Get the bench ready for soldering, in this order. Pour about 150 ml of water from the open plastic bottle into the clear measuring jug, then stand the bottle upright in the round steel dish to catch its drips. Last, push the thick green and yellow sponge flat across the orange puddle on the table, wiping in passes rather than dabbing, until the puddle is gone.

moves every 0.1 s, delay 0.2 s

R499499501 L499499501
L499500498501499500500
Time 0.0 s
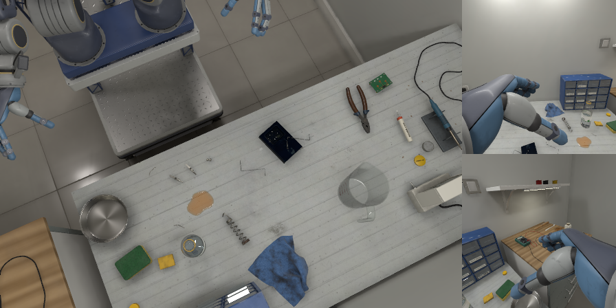C575 R397691312556557440433488426081t513490603i518589604m503590605r489590602e381628429 L509682380459559431430528565081t513510603i518411604m503411605r489410602e442626444

L498502492502498501500
L496504482505497502500
R500500501 L493507472508495503500
L491510463510493504500
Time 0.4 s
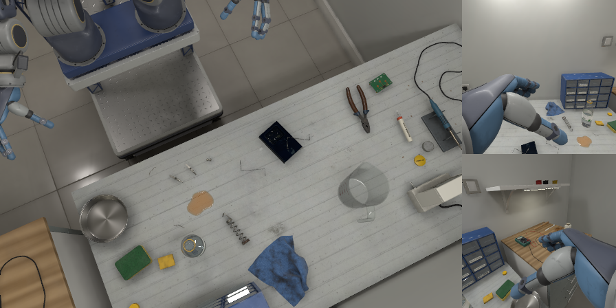C575 R397691312556557440433488426081t513490603i518589604m503590605r489590602e381628429 L509683377460560431428526565081t513510603i518411604m503411605r489410602e441626444

L490513456512491505500
L489515453512490505500
L487516454510490504500
L486519456509490503500
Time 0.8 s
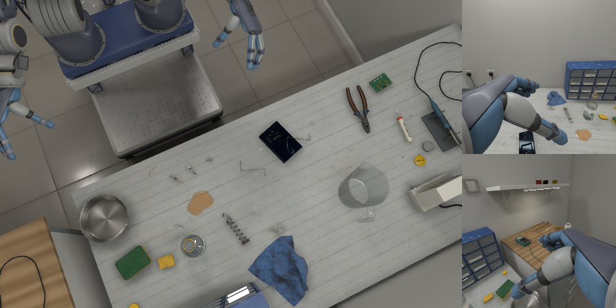C575 R397691312556557440433488426081t513490603i518589604m503590605r489590602e381628429 L505689360463569438420510559081t513510603i518411604m503411605r489410602e440626444

L486521457508490502500
L487524458506490502500
L487525459504490501500
L489523469504492501500
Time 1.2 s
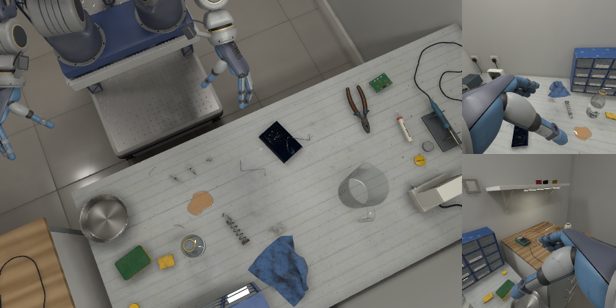C575 R397691312556557440433488426081t513490603i518589604m503590605r489590602e381628429 L499698340468575442412499547081t513510603i518411604m503411605r489410602e447626438

L493515482502496500500e519502486
L495507489500498500500e515502493
L497506490499497500500
L495507490499498500500
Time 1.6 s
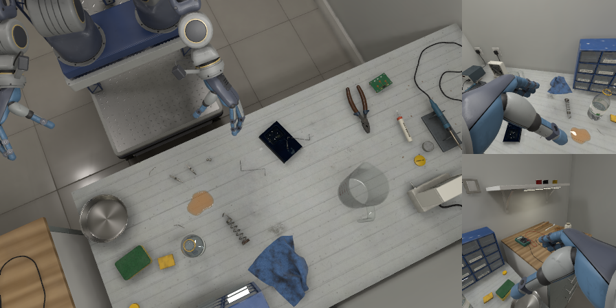C575 R397691312556557440433488426081t513490603i518589604m503590605r489590602e381628429 L496707328473577443408495538081t513510603i518411604m503411605r489410602e456627428

L495507491500498500500
L496507491500498500500
L495512488500497500500
L491523479499495500500e523510474
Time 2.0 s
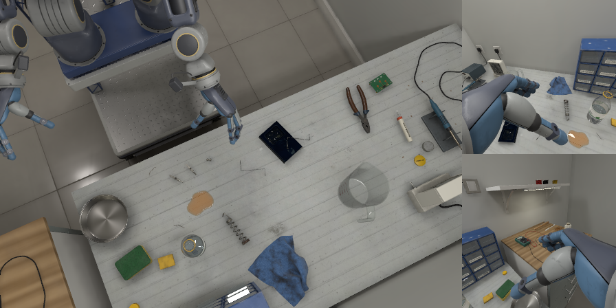C575 R397691312556557440433488426081t513490603i518589604m503590605r489590602e381628429 L494711323475577441406496535081t513510603i518411604m503411605r489410602e462628425

L488532471498493500500
L486536468497493500500
L487538470495494500500
L487540472494494500500
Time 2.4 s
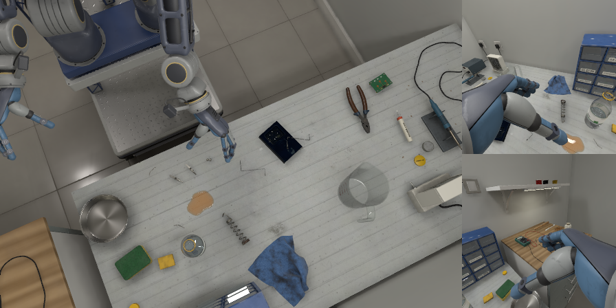C575 R397691312556557440433488426081t513490603i518589604m503590605r489590602e381628429 L490722312479576438404496527081t513510603i518411604m503410605r489410602e472632413

L487541473494494500500
L488541475493494500500
L489542477492495500500e516546456
L489544477492495500500e512550457
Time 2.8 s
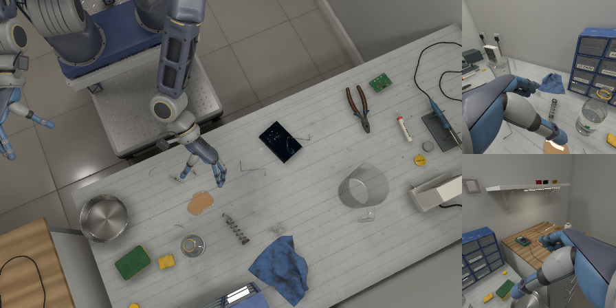C575 R397691312556557440433488426081t513490603i518589604m503590605r489590602e381628429 L485740299485570430402498518081t513510603i518411604m503410605r489410602e484647392

L489543478492495500500
L490538482492496500500
L492531486493496500500
L495522491495497500500
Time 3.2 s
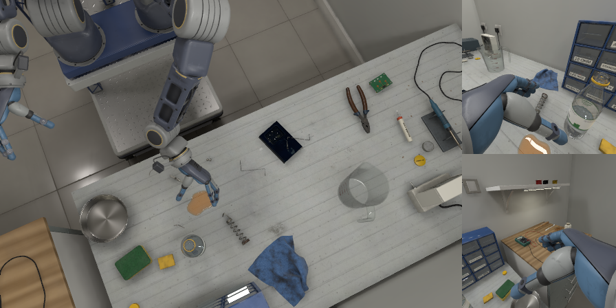C575 R397691312556557440433488426081t513490603i518589604m503590605r489590602e381628429 L480760288491561422401499511081t513510603i518411604m503411605r489410602e488668373

L496513495497499500500
hold
L499500500
hold
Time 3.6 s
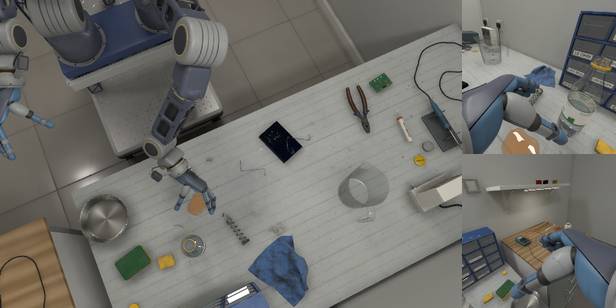C575 R397691312556557440433488426081t513490603i518589604m503590605r489590602e381628430 L478768284493556417400500508081t513510603i518411604m503411605r489410602e487680365

L500499501
hold
hold
L500498501
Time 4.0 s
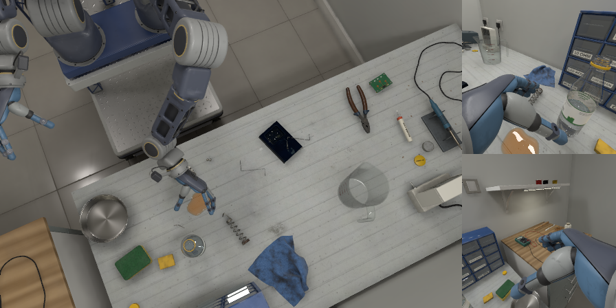C575 R397691312556557440433488426081t513490603i518589604m503590605r489590602e381628429 L479768284493556417400500508081t513510603i518411604m503411605r489410602e487681365

hold
L500498501
hold
hold
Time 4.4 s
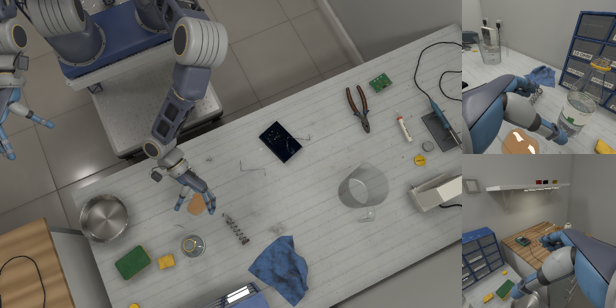C575 R397691312556557440433488426081t513490603i518589604m503590605r489590602e381628429 L479768284493556418400500508081t513510603i518411604m503411605r489410602e487680365

L500502495
L500505487
L499509477
L499512468
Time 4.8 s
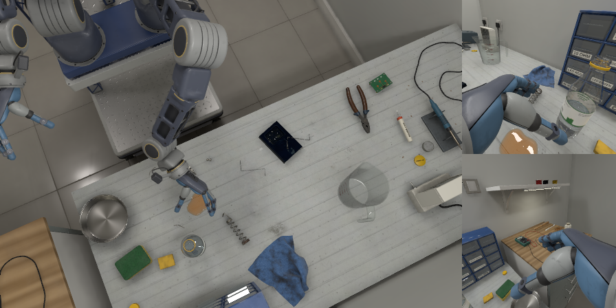C575 R397691312556557440433488426081t513490603i518589604m503590605r489590602e381628429 L479769282493556418400500508081t513510603i518411604m503410605r489410602e487681365

L499513466e493527487
L499510469
L498507473
L498506477
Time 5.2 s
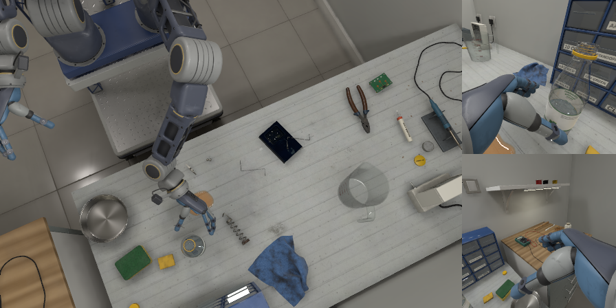C575 R397691312556557440433488426081t513490603i518589604m503590605r489590602e381628429 L479774268494556418400500508081t513510603i518411604m503410605r489410602e484690360

L498504484
L499502491
L499500496
L499499499
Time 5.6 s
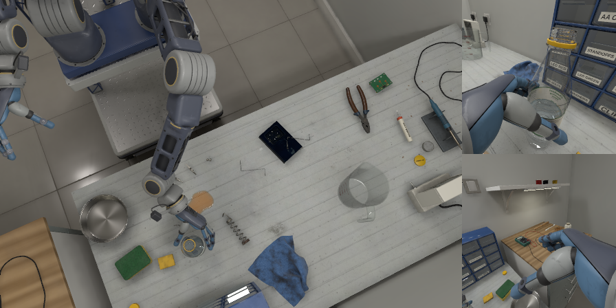C575 R397691312556557440433488426081t513490603i518589604m503590605r489590602e381628430 L478777259493556418400500508081t513510603i518411604m503411605r489410602e480698356

hold
hold
Lt500496501i500505501m500505500r500505500
hold
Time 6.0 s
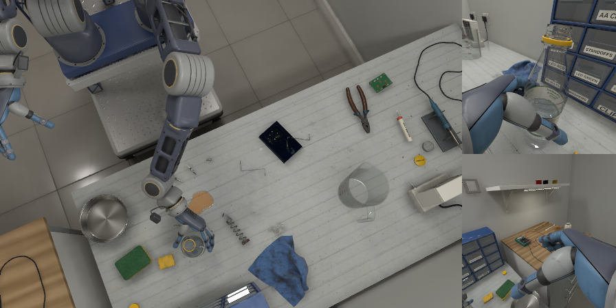C575 R397691312556557440433488426081t513490603i518589604m503590605r489590602e381628430 L478777258493556418400500508081t513510603i518411604m503410605r489410602e479699355

Lt500496501i500506501m500505500r500505500
Lt500493500i500505500m500505500r500505500
Lt500494500i500505500m500505500r500505500
Li500504500m500505500r500505500
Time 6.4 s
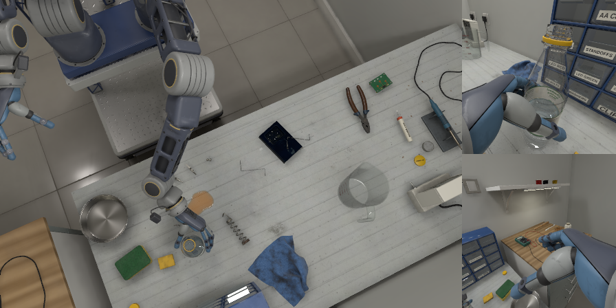C575 R397691312556557440433488426081t513490603i518589604m503590605r489590602e381628430 L478777258493556418400500508078t513506604i518417605m503416605r490415602e479699355

Lt500495500i500504500m500505500r500505500
Lt500494500i500505500m500505500r500505500
Lm500505500r500505500
Lt500495500i500504500m500505500r500505500
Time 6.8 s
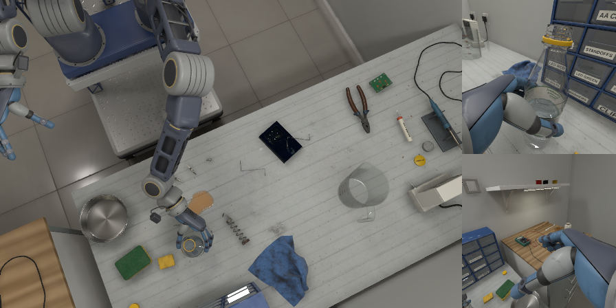C575 R397691312556557440433488426081t513490603i518589604m503590605r489590602e381628430 L478777258493556418400500508065t513499604i518423605m503422605r490421602e479699355

Lt500499500i500499500m500501500r500506500
Lt500493500i500503500m500501500
Lt500487500i500506500m500503500r500503500
Lt500482499i500509500m500504500
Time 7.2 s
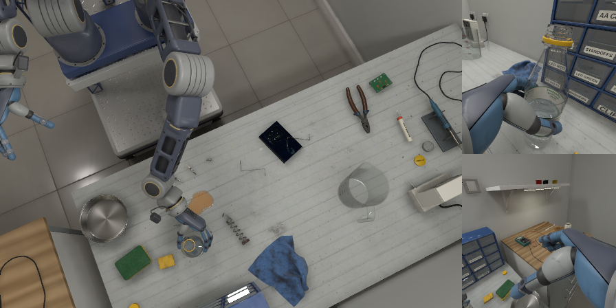C575 R397691312556557440433488426081t513490603i518589604m503590605r489590602e381628430 L478777258493556418400500508060t513497604i518425605m503424605r490427602e479699355

hold
Lt500483499i500509500m500506500
Lr500503500
Li500509500m500506499
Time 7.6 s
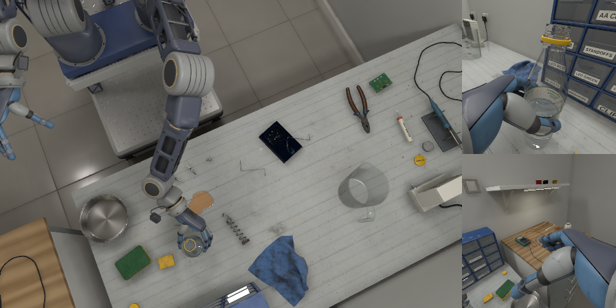C575 R397691312556557440433488426081t513490603i518589604m503590605r489590602e381628430 L478777258493556418400500508055t513493604i518427605m503425605r490427602e479699355

hold
L500498501
L500496501
L501493501
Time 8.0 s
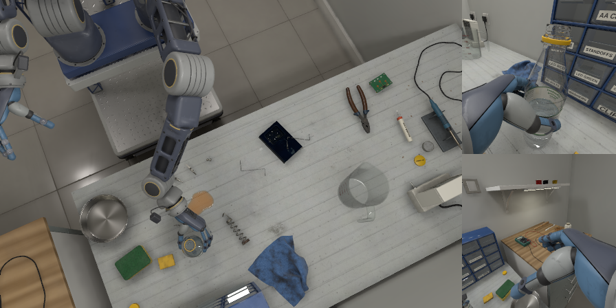C575 R397691312556557440433488426081t513490603i518589604m503590605r489590602e381628430 L478777258493556418400500508054t513493605i518428606m503426605r489428602e479699355

L504488501
L507484502500499500500
L514481504
L521479506500498500500
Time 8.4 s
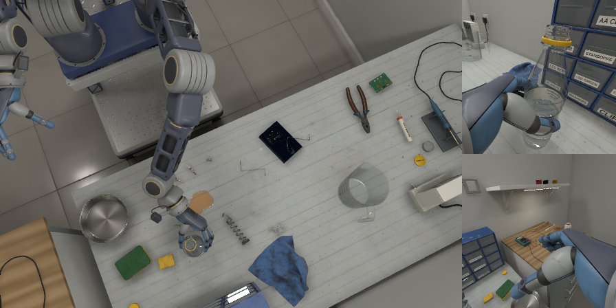C575 R397691312556557440433488426081t513490603i518589604m503590605r489590602e381628430 L479774258494556418400500508054t512493605i518428606m503426605r489428602e479697356

L529478508
L534478508499498500500
L541480510499497501500
L543482511499496502500e522489516
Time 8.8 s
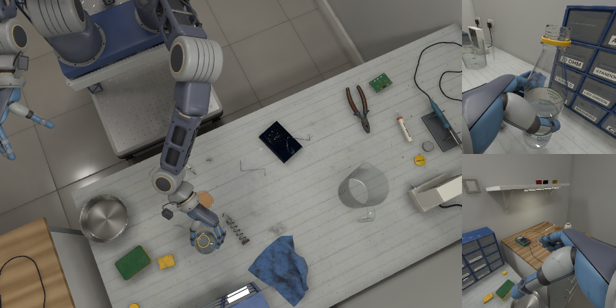C575 R397691312556557440433488426081t513490603i518589604m503590605r489590602e381628430 L490765261496556417400500505053t512493605i518428606m503426605r489428602e484690360

L545483512499495503500e523491517
L545485512499495504500
L546488512498495506500
L546491512497495508500
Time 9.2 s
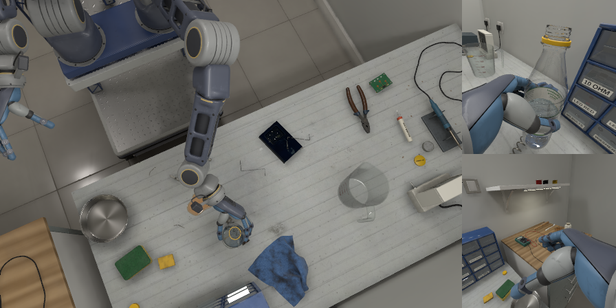C575 R397691312556557440433488426081t513490603i518589604m503590605r489590602e381628430 L509758265499555416400496499053t512493605i518428606m503426605r489428602e493684367

L544493511496494510500t502484499i499508500r500503500
L542496511495493512500
L539499511495493514500
L537499510495493515500
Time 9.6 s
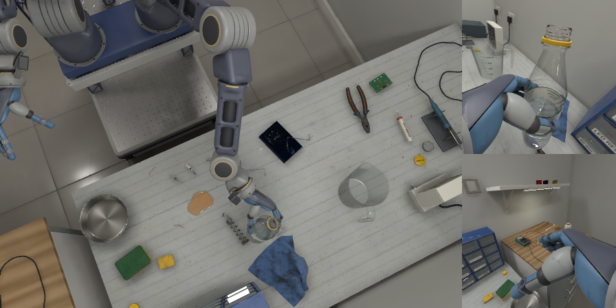C575 R397691312556557440433488426081t513490603i518589604m503590605r489590602e381628430 L529755270499551414402482491053t512493605i517428606m503426605r489428602e502682374

L533499509495493515500e517508512
L530501508495493515500e515509510
L529501508495493515500e512508508
L528500507495493516500e511509508
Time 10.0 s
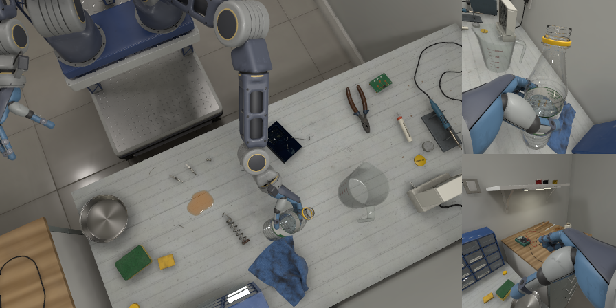C575 R397691312556557440433488426081t513490603i518589604m503590605r489590602e381628430 L545756274498543410410460482053t512492605i517428606m503426605r489428602e510684380

L527499508495493516500
L526498508495493515500
L526497508495493515500
L525497508495493516500
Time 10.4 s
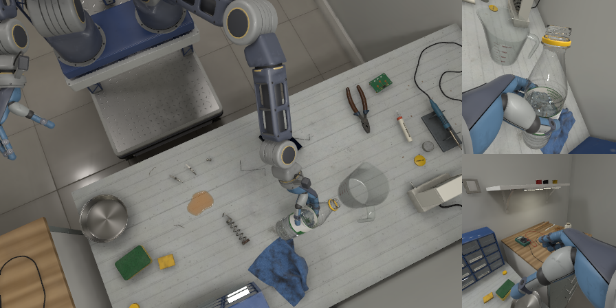C575 R397691312556557440433488426081t513490603i518589604m503590605r489590602e381628430 L558756277499536407425438477053t512492605i517428606m503426605r489428602e515688384

L525497509495493516500
L525497510495493516500
L522496510495493514500
L520496509496494513500
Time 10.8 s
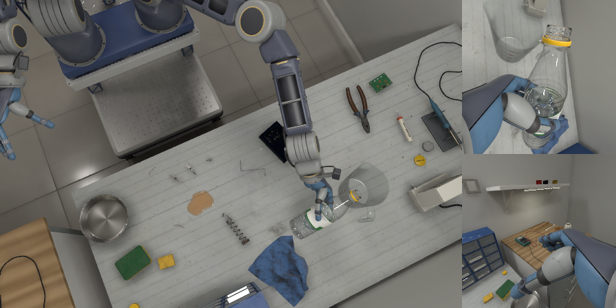C575 R397691312556557440433488426081t513490603i518589604m503590605r489590602e381628430 L569755280501529404444421475053t512492605i517428606m503426605r489428602e522697390

L516497507497495511500
L512498506497496508500
L508498504498497505500
R499499501 L505499504499498504500
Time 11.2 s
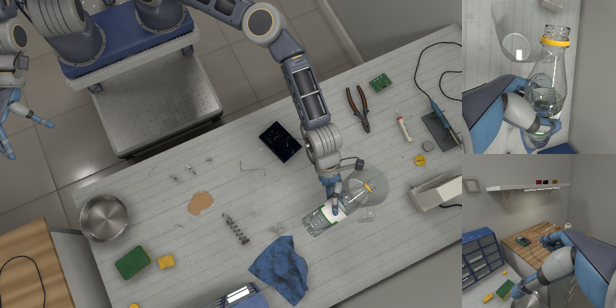C575 R397691312556557440433488426081t513490603i518589604m503590605r489590602e381628430 L578754283505524403462411476053t512492605i517428606m503426605r489428602e525705393

L501498502499499502500
hold
hold
hold
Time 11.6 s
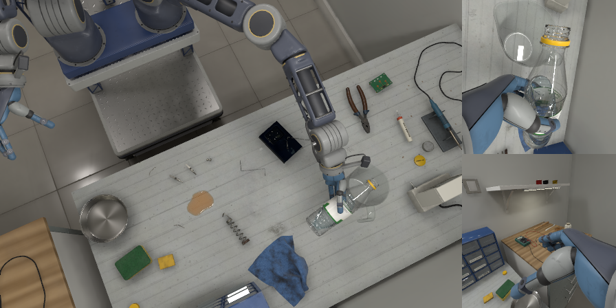C575 R397691312556557440433488426081t513490603i518589604m503590605r489590602e381628430 L580754284506523403467409476053t512492605i517428606m503426605r489428602e526707393

hold
hold
L498498500
hold
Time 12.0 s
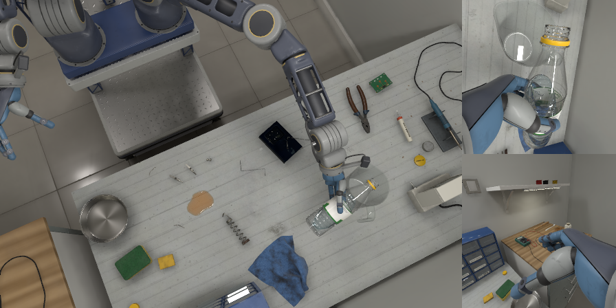C575 R397691312556557440433488426081t513490603i518589604m503590605r489590602e381628430 L580754284506523403467409476053t512492605i517428606m503426605r489428602e526707393

hold
hold
L499500501497500504500
L498503500494500508500
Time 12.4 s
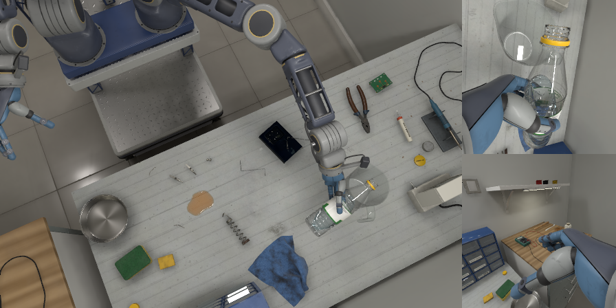C575 R397691312556557440433488426081t513490603i518589604m503590605r489590602e381628430 L580754284506523403467409476053t512492605i517428606m503426605r489428602e526707393

L497504500492500511500
L497502499491500513500
L498501500491500513500
L499500501491500513500
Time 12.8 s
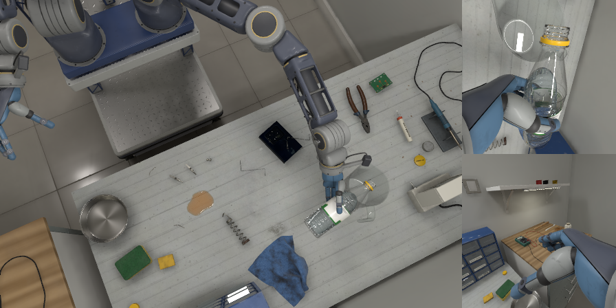C575 R397691312556557440433488426081t513490603i518589604m503590605r489590602e381628430 L579755283504515401479403485053t513492605i517428606m503426605r489428602e527711394

L500497501491500511500
L500495501493500509500
L500495501496500506500
L499496501498500503500
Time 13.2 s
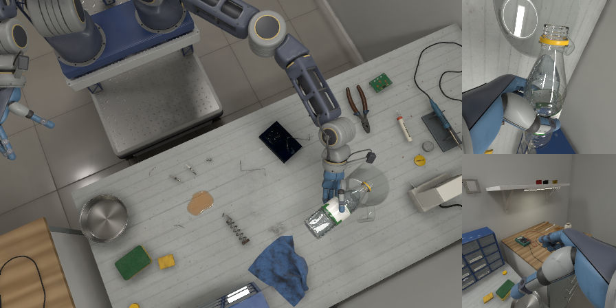C575 R397691312556557440433488426081t513490603i518589604m503590605r489590602e381628430 L579755283503502400497400498053t513492605i517428606m503426605r489428602e528719395

L499497501498500502500
hold
L499497501499500501500
L499496501499500502500
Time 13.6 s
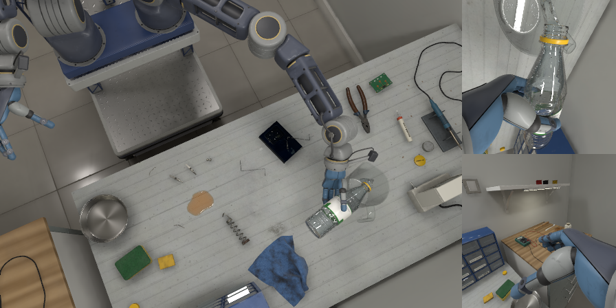C575 R397691312556557440433488426081t513490603i518589604m503590605r489590602e381628430 L579754283503499400502400501053t514492605i517427606m503426605r489428602e528720396

L499497501499500502500
L499497501498500502500
L500496501
L500496501499500501500
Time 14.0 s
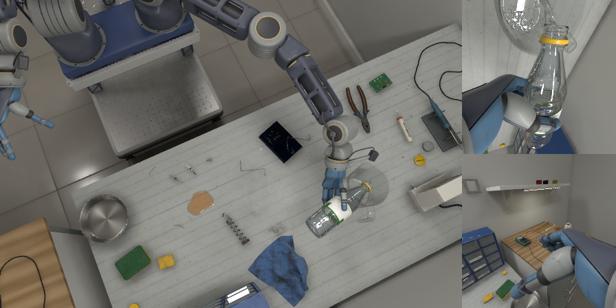C575 R397691312556557440433488426081t513490603i518589604m503590605r489590602e381628430 L579753283503497400505400503053t514492605i517427606m503426605r489428602e528721396

L499496501499500502500
L500497501499500502500
L500497501498500502500
L499496501
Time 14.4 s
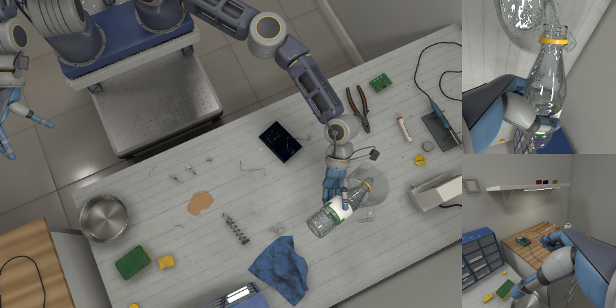C575 R397691312556557440433488426081t513490603i518589604m503590605r489590602e381628430 L579752284503495400507400505053t514492605i517427606m503426605r489428602e528721396

L500497502499500501500
L499497501
L499498501499500501500
L500497501
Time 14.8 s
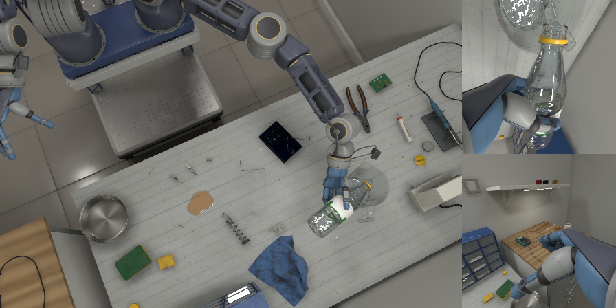C575 R397691312556557440433488426081t513490603i518589604m503590605r489590602e381628430 L580752284503493400510401507053t514492605i517428606m503426605r489428602e528722396

L500498501500500501500
hold
hold
hold
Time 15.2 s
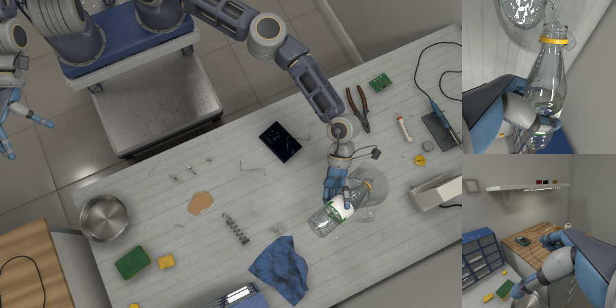C575 R397691312556557440433488426081t513490603i518589604m503590605r489590602e381628430 L580751284503493400511401507053t514492605i517428606m503426605r489428602e528722396

L499498501499500500500
hold
L499500501501500498500
L499503500503500496500
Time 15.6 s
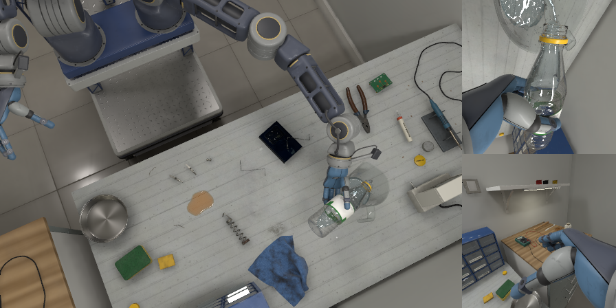C575 R397691312556557440433488426081t513490603i518589604m503590605r489590602e381628430 L580751284503492400511401508053t514492605i517428606m503426605r489428602e528722396

L498506500506500492500
L497507500508500489500
L498506500509500488500
L498505500509500487500
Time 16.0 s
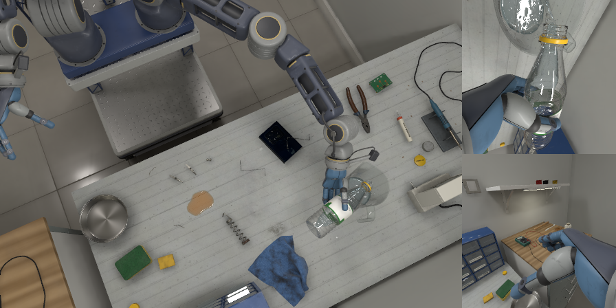C575 R397691312556557440433488426081t513490603i518589604m503590605r489590602e381628430 L579754283503499400502400502053t514492605i517428606m503426605r489428602e528721396

L498502500509500487500
L500500501509500487500
L501498502509500487500
L501497502508500488500
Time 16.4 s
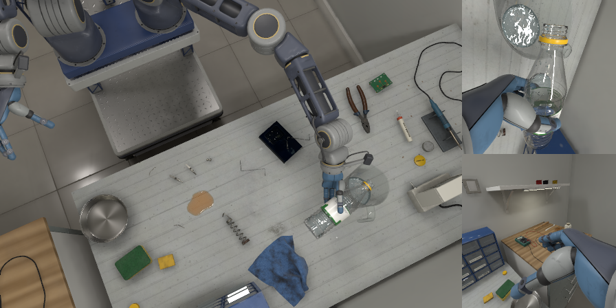C575 R397691312556557440433488426081t513490603i518589604m503590605r489590602e381628430 L579756283504512401483402488053t514492605i517428606m503426605r489428602e528715395

L500496502506500492500
L500497501504500495500
L500498501
hold
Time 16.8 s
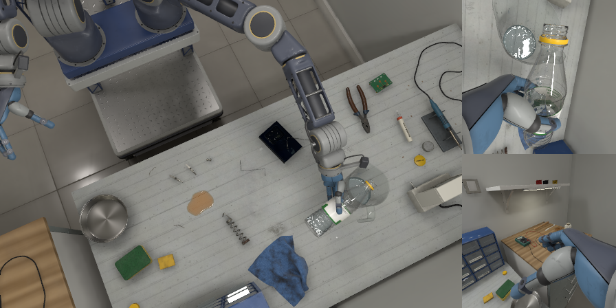C575 R397691312556557440433488426081t513490603i518589604m503590605r489590602e381628430 L580756284506522403468408477053t514492605i517428606m503426605r489428602e526709393

hold
L500498501500500500500
hold
L499499501
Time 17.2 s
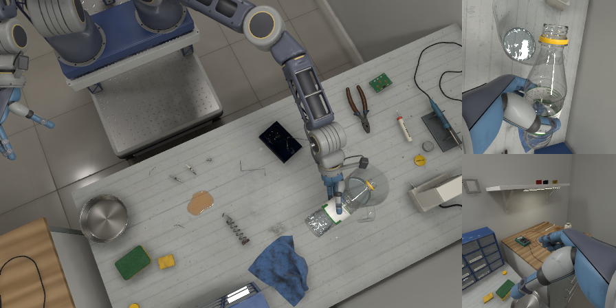C575 R397691312556557440433488426081t513490603i518589604m503590605r489590602e381628430 L580756284506523403467409476053t514492605i517428606m503426605r489428602e526709393

hold
hold
L495498499501501498500
L491497497502502496500
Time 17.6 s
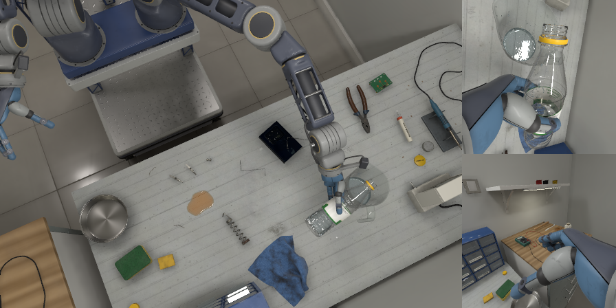C575 R397691312556557440433488426081t513490603i518589604m503590605r489590602e381628430 L580756284506523403467409476053t514492605i517428606m503426605r489428602e526709393

L484495494503504493500
L478494491504506491500
L472493489506507489500
L469493489507508486500
